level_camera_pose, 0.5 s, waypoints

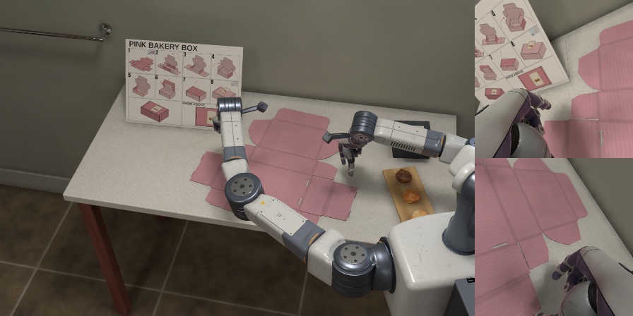R 269 1442 1342, 5 97 -24, -19 25 95, 33, tips 15 13 125, 15 80 126, 7 44 75, -10 40 66, -21 39 60. L -86 1407 1444, 2 99 -11, 21 -11 -97, 72, tips 15 12 123, 15 -106 124, 6 -44 74, -10 -40 66, -21 -39 60. Camera 1540, -4 72 69, 100 5 0
R567860585505597476481525595033t500500500i500500500m500500500r500500500l500500500 L478852611502599489521489403072t500500500i500500500m500500500r500500500l500500500

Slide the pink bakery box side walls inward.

R566872586505597476481524595034t500499500r500500499 L476871616502599490521490403071m500500501l501501500
